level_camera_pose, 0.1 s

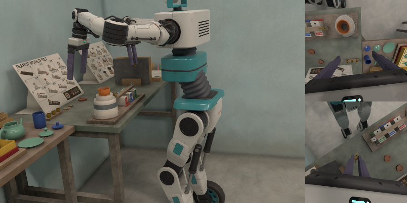R -133 318 1910, 14 97 -21, -84 0 -55, 16. L -363 263 1389, -21 98 4, -20 0 -98, 128. Base. Camera 496, -2 29 96, 100 6 0
R467579727514597479416500445016 L409566597479598504480500402128 B500500500

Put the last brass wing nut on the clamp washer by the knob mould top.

R465584716520596483437500422000
